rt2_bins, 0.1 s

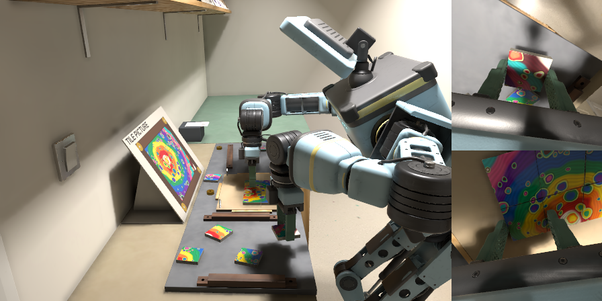R 453 -20 44, 1 14 -99, 0 99 14, 58. L 363 339 77, 1 0 -100, -25 97 0, 54. Base. Camera 410 1130 558, 11 -94 -33, -99 -9 -5

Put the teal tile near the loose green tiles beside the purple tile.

0 128 128 128 128 128 128 121 129 110 128 129 128 143 153 128 128 128
